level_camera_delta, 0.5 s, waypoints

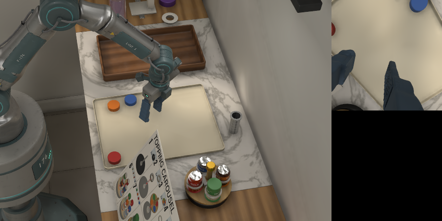R 3 1448 1243, -6 100 6, 66 -1 75, 54. Base. Camera 1589, 2 76 65, 100 -3 0

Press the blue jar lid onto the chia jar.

R448526594548587521502 B500500500
